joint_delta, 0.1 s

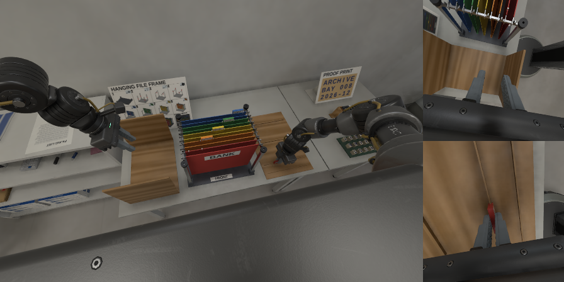R joints 59 48 -121 74 -32 -7 28, 401 -460 27, 0 0 -100, -100 -1 0, 8. L joints 109 41 -125 122 -44 6 -103, 448 198 376, -1 -34 -94, -100 2 0, 31. Torso joints 939. Base. Head -12 59. Camera 116 -14 861, 50 -11 -86, -21 -98 0

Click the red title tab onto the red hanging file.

R511509501520490492504492 B500500500
